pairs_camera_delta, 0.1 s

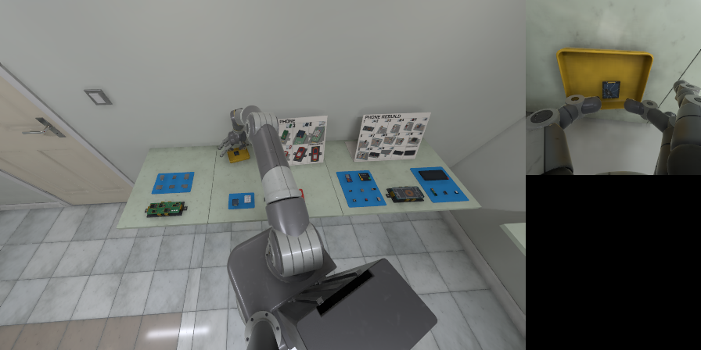R -181 -172 1183, -19 51 84, -93 17 -31, 34, tips 0 -31 159, 30 103 172, 0 27 161, -30 103 173. Base. Head -28 55. Camera 916, 0 -57 -82

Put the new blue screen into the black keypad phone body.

position x=+1 y=+11 z=-37 rotation rx=-0.5 ry=+1.4 rz=+0.2 grip=-2 thumb thumb_x=+0 thumb_y=+2 thumb_z=-1 index index_x=+0 index_y=+16 index_z=-11 middle middle_x=+0 middle_y=+0 middle_z=+0 ring ring_x=+0 ring_y=+19 ring_z=-13 | base forward=+0 left=+0 turn_left=+0.0
